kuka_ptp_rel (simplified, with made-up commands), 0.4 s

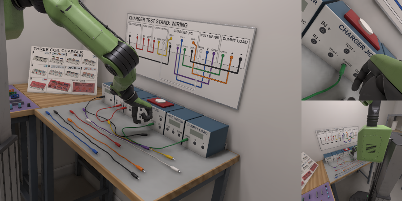R joints -35 56 103 -61 85, 282 -531 58, -10 -19 -98, 62 -78 8, 6, tips 17 32 106, 18 63 108, 7 43 74, -10 40 66. Torso joints 873. Base. Camera -838 -560 536, 95 0 -31, 4 -99 11

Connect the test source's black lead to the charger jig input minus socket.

PTP_REL {A1 0.03, A2 -0.12, A3 0.06, A4 -0.08, A5 -0.11}
GRIP(6.1)
SET_base({forward 0.0, left 0.0, turn_left -1.07})
